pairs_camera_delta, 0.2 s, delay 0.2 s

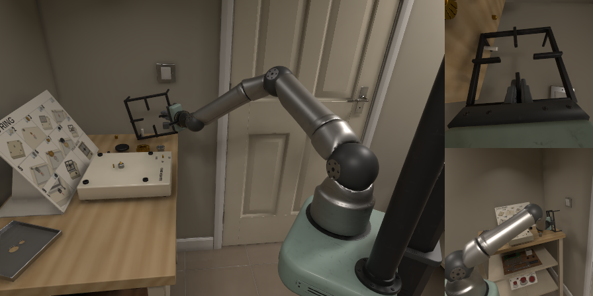R -259 -150 1277, -68 -21 70, -18 -87 -45, 8. Base. Camera 582, 4 -89 -45

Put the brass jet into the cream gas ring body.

position x=+25 y=-1 z=-1 rotation rx=+0.1 ry=-0.3 rz=+0.8 grip=-8
